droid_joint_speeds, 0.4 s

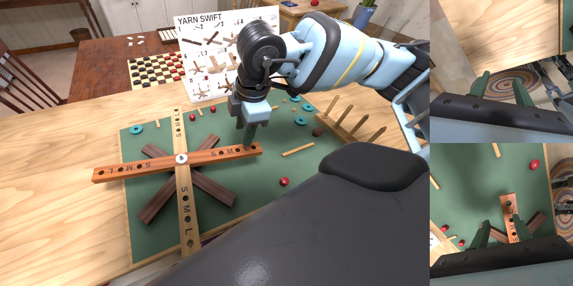R joints 113 59 -77 125 -88 98 -7, 419 -258 927, 0 0 -100, -95 31 0, 48. L joints 137 71 -86 118 105 -105 10, 416 354 1025, 0 0 -100, -63 -77 0, 50. Torso joints 373. Base. Head -30 51. Camera 192 -38 1268, 54 -32 -78, -51 -86 0

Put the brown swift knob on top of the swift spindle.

[-0.16, 0.71, 0.07, 0.04, -0.03, -0.11, -0.79, 0.56, 0.00, 0.00, 0.00, 0.00, 0.00, 0.00, 0.00, 0.54, 0.001, 0.000, 0.000, 0.000, 0.00, 0.00]
